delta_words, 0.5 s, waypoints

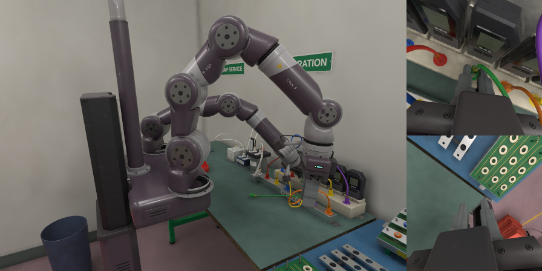R 251 318 538, -9 100 2, -27 0 -96, 23. L 422 455 969, 54 73 41, 62 -2 -78, 13. Base. Camera 533, -1 25 97, 100 5 0

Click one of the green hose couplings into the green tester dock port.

R right 0 tipaway 0 L left 1 down 3 near 1 tipaway 0 close 13 B500500500
